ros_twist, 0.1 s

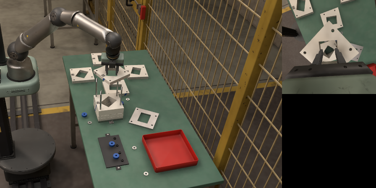R 500 -381 247, 6 22 -97, 97 -24 0, 40. Base. Camera 105 -1836 1281, 29 74 -61, 95 -29 10

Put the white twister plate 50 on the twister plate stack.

twist: {linear: {x: -0.047, y: -0.090, z: -0.011}, angular: {x: 0.01, y: -0.01, z: -0.91}}
gripper: {position: 0.051}
cmd_vel: {linear: {x: 0.000, y: 0.000}, angular: {z: 0.00}}
